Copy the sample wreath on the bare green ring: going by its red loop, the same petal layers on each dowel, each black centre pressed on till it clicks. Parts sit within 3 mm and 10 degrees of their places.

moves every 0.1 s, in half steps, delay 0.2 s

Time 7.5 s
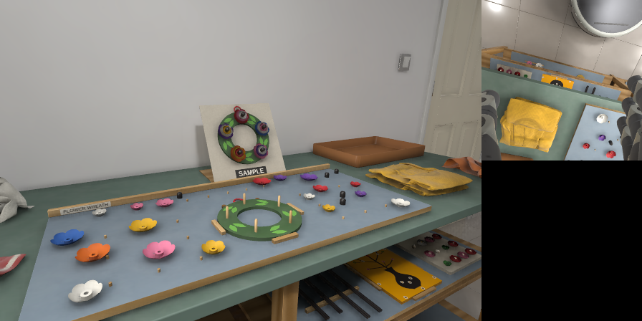C515 R670508405500600500422500437152t500408676i530590678m500590678r470590678e672359347

hold
B500500503
B500500512
B500500523
R498500500 B500500534
B500500545
R498500500 B500500554
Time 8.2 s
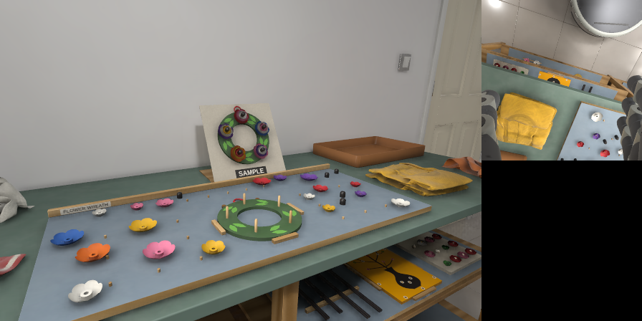C515 R662508405500600500426500432152t500408676i530590678m500590678r470590678e667359347

B500500561
R498500498 B500500567
B500500572
B500500575
B500500576
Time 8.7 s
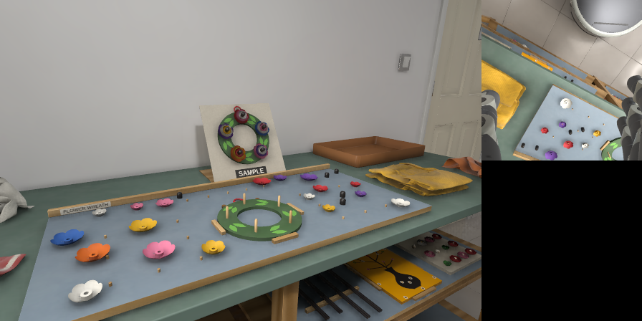C515 R630508401500600500445500417152t500408676i530590678m500590678r470590678e650359346

B500500575
B500500572
B500500568
B500500562
B500500554
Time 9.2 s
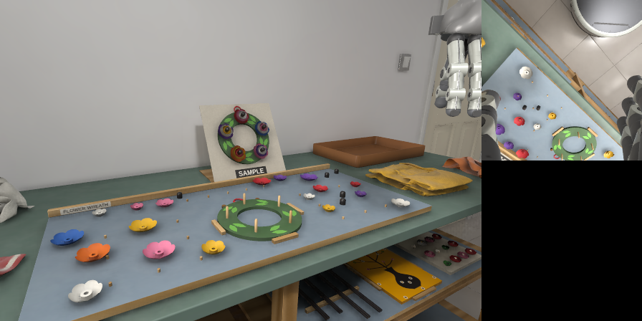C515 R597508386500600500471500404152t500408676i530590678m500590678r470590678e631359339

B500500545
B500500536
B500500525
R502500502 B500500513
B502500504
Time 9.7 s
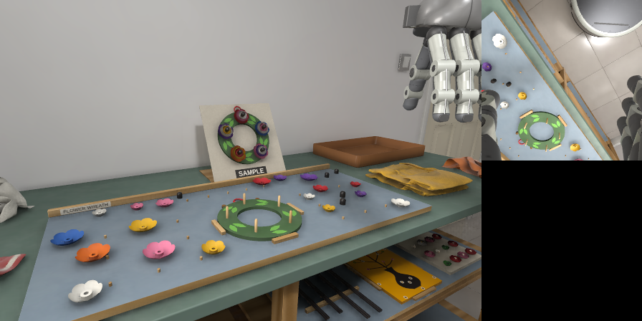C515 R580508373500600500487500401152t500408676i530590678m500590678r470590678e621359332

B509500500
B519500499
B530500499
B540500500
B548500500
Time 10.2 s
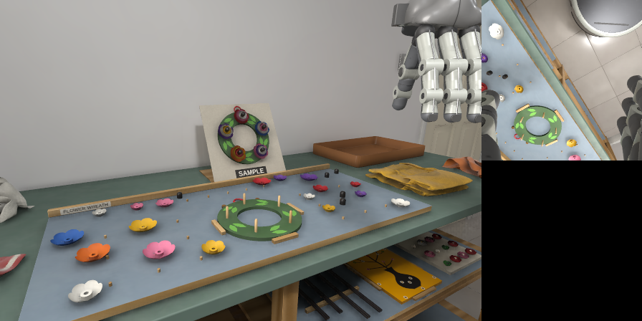C515 R572508374500600500487500401152t500408676i530590678m500590678r470590678e613359333

B555500500
B560500500
B563500500
B565500500
B565500500
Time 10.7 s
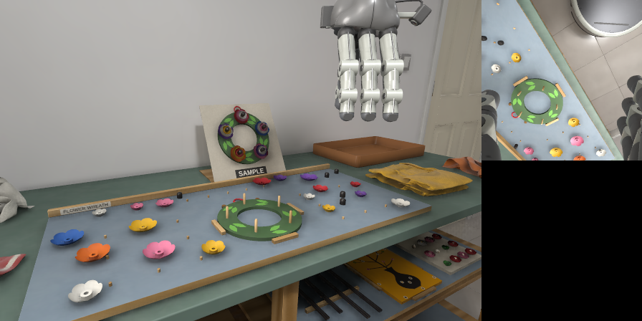C515 R537508378500600500487500401152t500408676i530590678m500590678r470590678e582359337

B562500501
B558500501
B553500500
B545500500
B536500500
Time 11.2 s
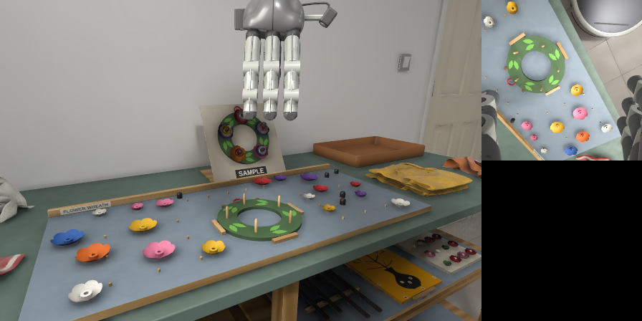C515 R507508382500600500487500401152t500408676i530590678m500590678r470590678e549359341

B527500500
B516500500
B506500499
B501500494
B500500483
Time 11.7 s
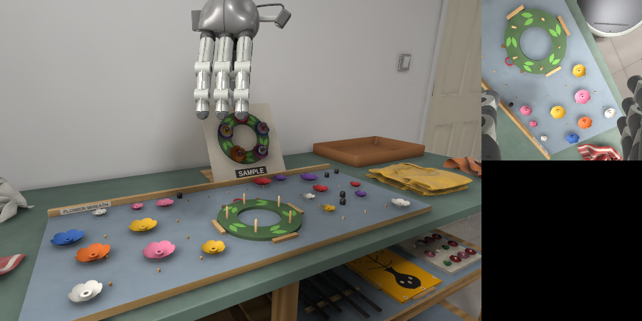C515 R494508384500600500487500401152t500408676i530590678m500590678r470590678e536359343

B499500472
R500500502 B499500462
B500500452
B500500443
R500500502 B500500436
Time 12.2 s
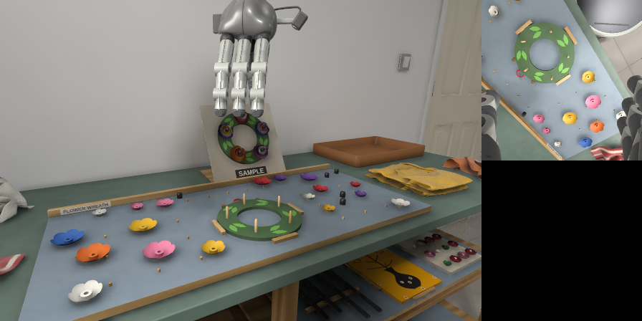C515 R507508393500600500476500403152t500408676i530590678m500590678r470590678e543359348

B500500431
R502500500 B500500427
B500500425
B500500423
B500500424
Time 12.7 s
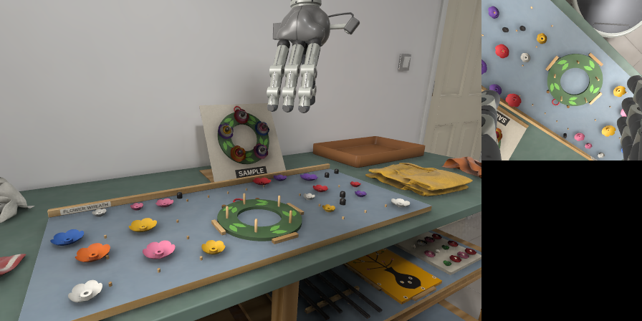C515 R542508410500600500448500415152t500408676i530590678m500590678r470590678e561359356

B500500427
B500500431
B500500437
B500500444
B500500452
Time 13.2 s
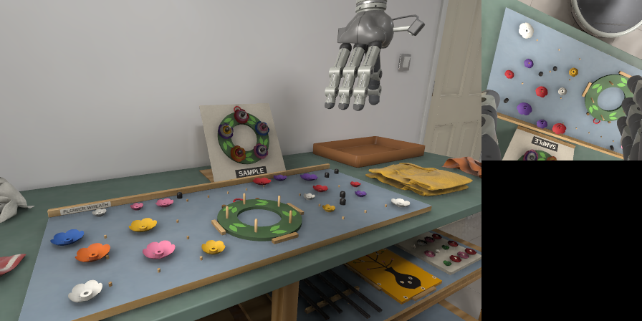C515 R574508416500600500429500430152t500408676i530590678m500590678r470590678e581359358

B500500461
B500500471
R498500500 B500500482
R496500500
hold
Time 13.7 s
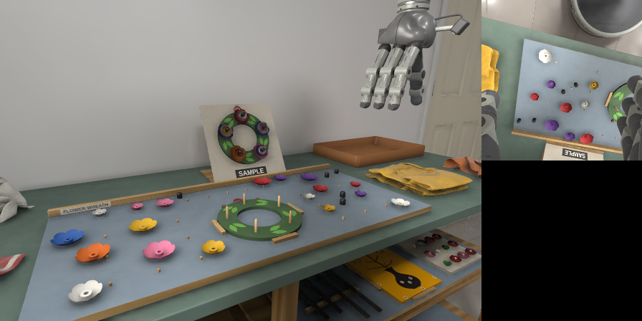C515 R591508416500600500420500440152t500408676i530590678m500590678r470590678e590359358

hold
hold
hold
R500502500
R500512500e500512500
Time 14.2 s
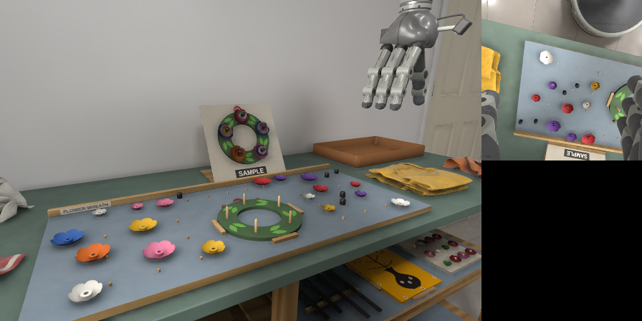C515 R591508416500600500420500441152t500408676i530590678m500590678r470590678e590359358

R500526500e500526500
R500536500e500536500
R500544500e502542504
R500548500e501544506
R500544500e500542502
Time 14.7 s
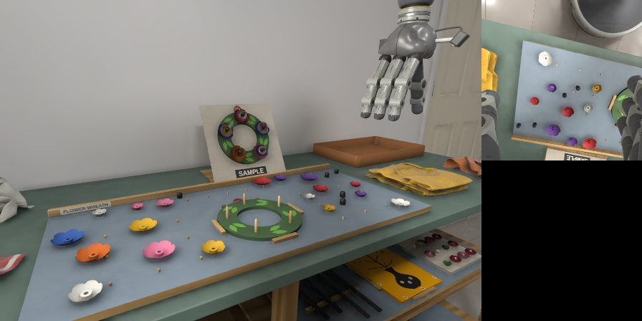C515 R591516416500600500420500441152t500408676i530590678m500590678r470590678e590366358

R500538500e500540498
R500538500e500538498
R500538500e500538500
R500540500e500538500
R500538500e500538500
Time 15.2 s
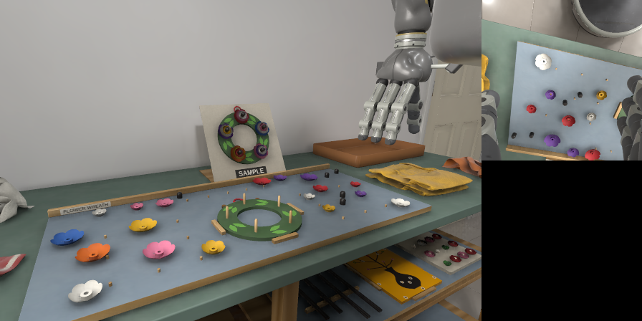C515 R591528416500600500420500441152t500408676i530590678m500590678r470590678e590378359

R500538498e500538500
R500536500e500536498
R500536500e500538498
R500538500e500538498
R500538500e498538498
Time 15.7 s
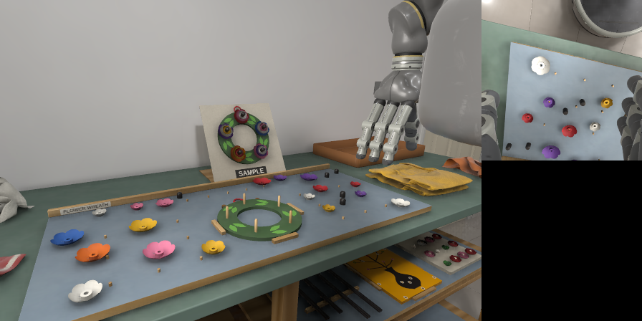C515 R591539416500600500420500441152t500408676i530590678m500590678r470590678e591389359

R500530500e499534494
R500518500e499524492
hold
hold
hold
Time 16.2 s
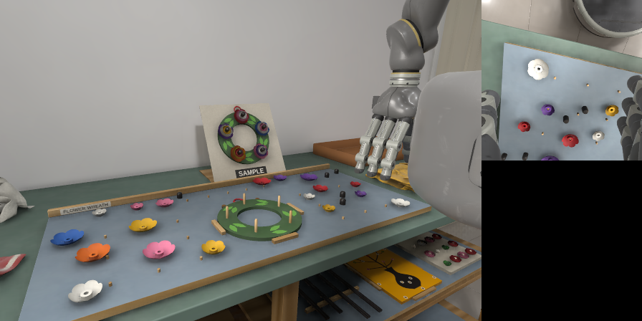C515 R591545416500600500420500440152t500408676i530590678m500590678r470590678e590396357

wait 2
Ri500501500r500501500
Ri500508497r500508497
Ri500517491r500517491
Ri500528483r500528483
hold
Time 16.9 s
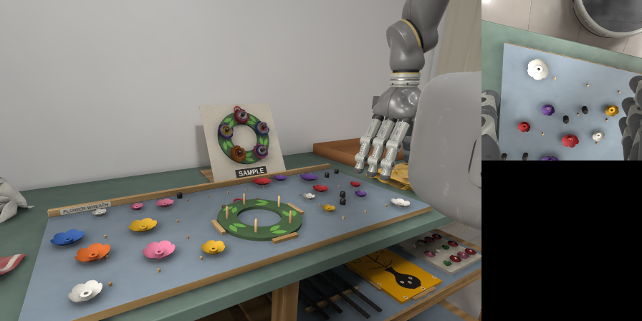C515 R591545416500600500420500440152t500408676i530598675m500590678r470598675e590396358

Ri500517487r500517487
Ri500509493r500509493
hold
hold
R491502513t500506500m500494500
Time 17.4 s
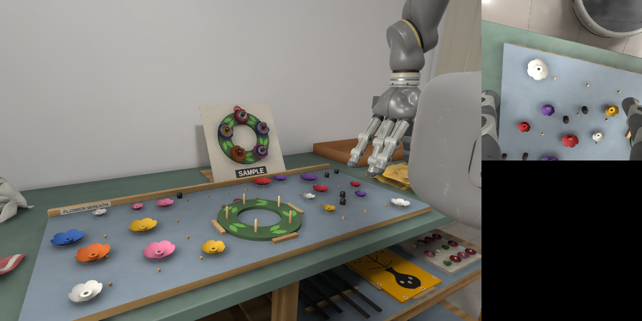C515 R591545416500600500420500440152t500407676i530624657m500590678r470624657e590396358

R481504528t500512500m500488500
R467506549t500511500m500489500
R458508568500502500500t500510499m500490499
R449510580t500508499m500490499
R446510585t500507500m500489500
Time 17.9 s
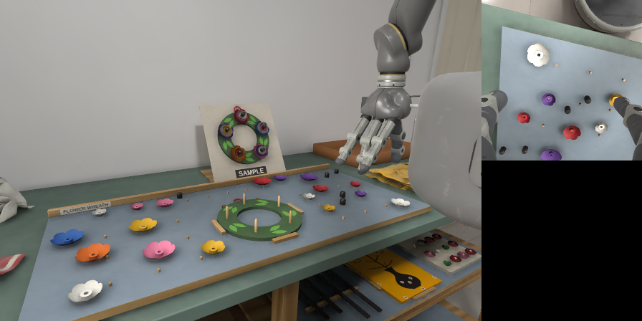C515 R584546426500600500419500441134t500420676i530625657m500577678r470625657e587401364

R444510587t500506500m500488500
R444510587502502500500t500507500m500487500
R444512587t500507500m500488500
R446512587t500508499m500488500
R446512587t500508499m500488500
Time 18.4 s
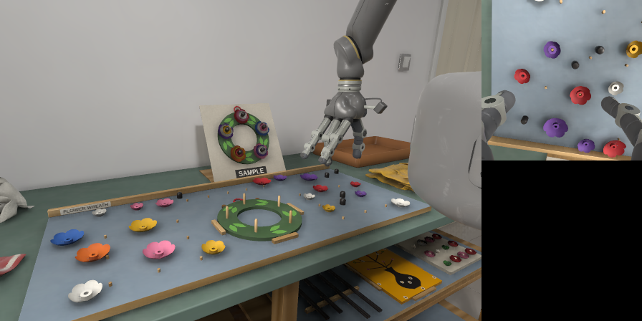C515 R569549451500600499418500442105t500430676i530625657m500558678r470625657e579415378

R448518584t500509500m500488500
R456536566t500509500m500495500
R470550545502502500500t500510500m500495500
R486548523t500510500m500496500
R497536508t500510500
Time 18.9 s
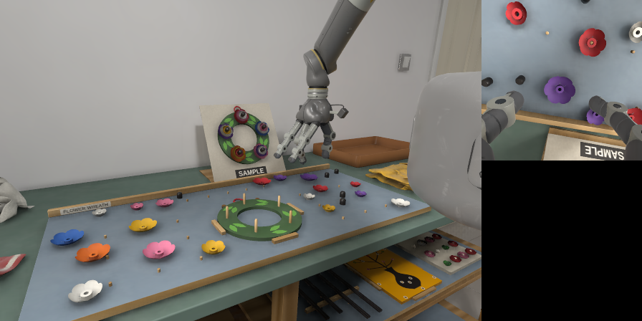C515 R555559471500600499418499443078t500443676i530625657m500545678r470625657e571435389

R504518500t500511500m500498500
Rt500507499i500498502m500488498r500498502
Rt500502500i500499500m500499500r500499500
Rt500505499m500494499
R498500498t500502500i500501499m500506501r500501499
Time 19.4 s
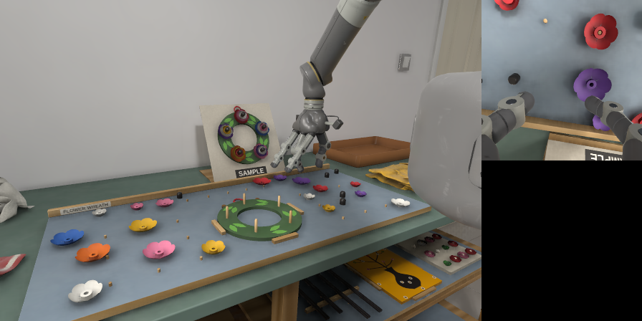C515 R555562471500600500418500443061t500453676i530623659m500537677r470623659e571438391

R493500491500498500500i500503497r500503497
R484500482i500503497r500503497
R471500469500498500500i500505496m500502500r500505496
R463500461500496500500
R469500465i500505496r500505496
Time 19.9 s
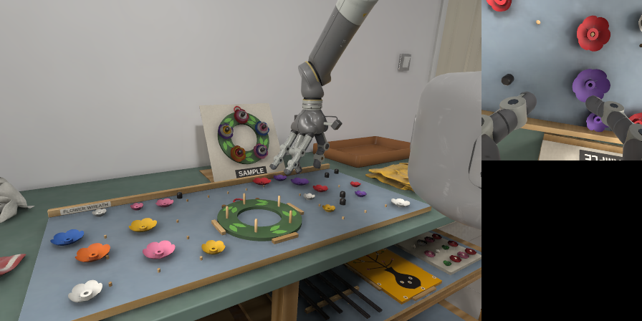C515 R552563467500600500419500442063t500455675i530620661m500542678r470620661e569435390

R478500476500498500500i500504497r500504497
R489500489i500502498r500502498
R496500496
hold
hold
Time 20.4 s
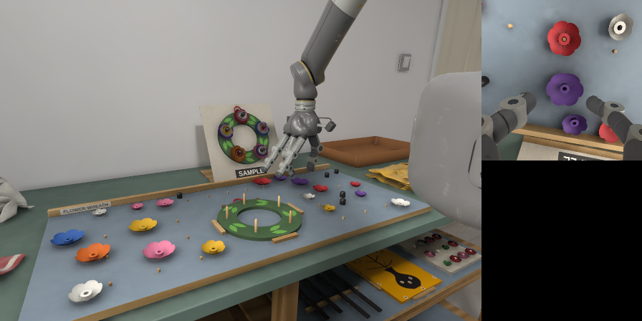C515 R547563462500600500420500440063t500455675i530623658m500542678r470623658e567431388

R498510498
R496522496
R496530496
R498534498
R498528500
R500518500
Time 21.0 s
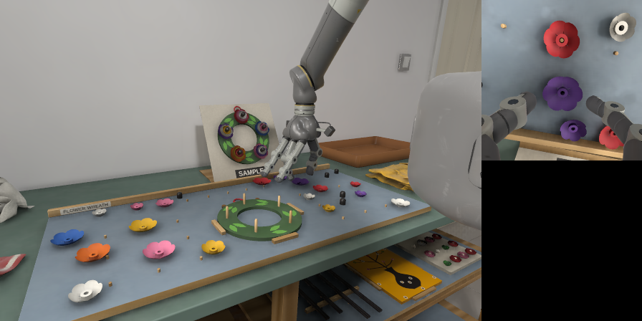C515 R546569461500600500420500440063t500455675i530623659m500542678r470623659e566435389

R500508498
hold
hold
Rt500504501i500502498m500496501r500502498
hold
Rt500505500m500495500
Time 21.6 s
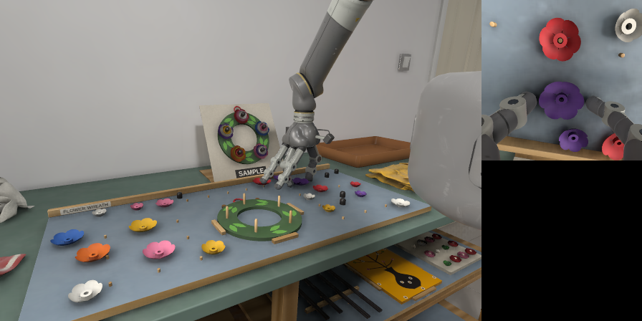C515 R546571461499600500420500440063t500455675i530623659m500542678r470623659e566436390

Rt500505500m500495500
Rt500505500m500495500
Rt500505500m500495500
Rt500502500m500497500r500502498
Rt500502499i500499500m500495499r500499500
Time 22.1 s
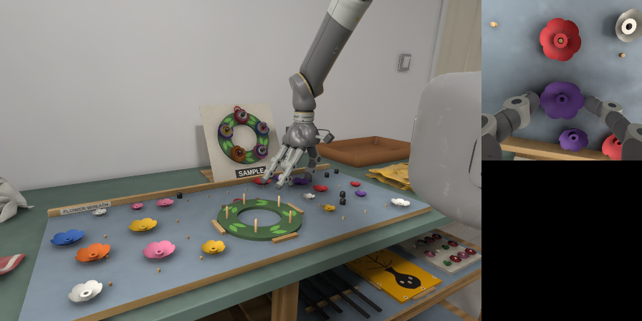C515 R546571461500600500420500440055t500460676i530622659m500539678r470622659e566436390

R500502500t500503499i500498502m500494499r500498502
R500490500i500497502r500498502
R500474498i500499501r500499500
R491454489500510500500
R478444474500524500500i500501499r500499501
R458450454500532500500r500494504
